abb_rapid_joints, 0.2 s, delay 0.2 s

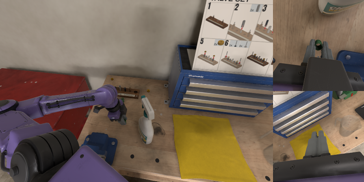R joints 125 77 89 138 -74 -94 -93, 462 -227 1272, 76 7 -64, 9 -100 -1, 4. L joints 137 106 25 137 -80 -85 -1, 347 291 945, 13 -24 -96, -89 -45 0, 19. Torso joints 832. Base. Head 35 48. Camera 115 45 1547, 55 38 -74, 57 -82 0
T_ROB_R: MoveAbsJ [125.3,76.8,88.9,138.1,-73.5,-94.1,-92.7], vmax, fine, tool0;
T_ROB_R: g_MoveTo 4.0;
T_ROB_L: MoveAbsJ [136.9,105.9,25.3,137.1,-80.5,-84.8,-1.2], vmax, fine, tool0;
T_ROB_L: g_MoveTo 18.9;
Set_torso [832.2];
Set_base [0.0,0.0,0.0];
Set_head [34.9,48.0];

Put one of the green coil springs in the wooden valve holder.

T_ROB_R: MoveAbsJ [125.3,76.7,88.9,138.1,-73.6,-94.1,-92.7], vmax, fine, tool0;
T_ROB_R: g_MoveTo 3.9;
T_ROB_L: MoveAbsJ [140.5,97.7,30.5,128.9,-67.6,-86.3,-4.8], vmax, fine, tool0;
T_ROB_L: g_MoveTo 15.4;
Set_head [34.8,48.0];
